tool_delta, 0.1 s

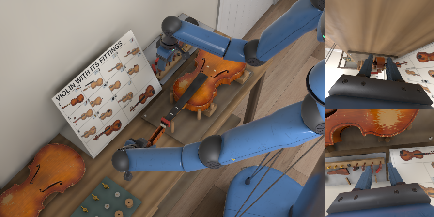R -16 1420 1211, -12 99 7, -52 -1 -85, 46. L -84 1471 854, 31 70 65, -85 -10 52, 39. Base. Camera 2378, -2 82 57, 100 2 0

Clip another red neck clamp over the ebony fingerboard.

R463465516500497498500 L500500500500500500462 B500500500
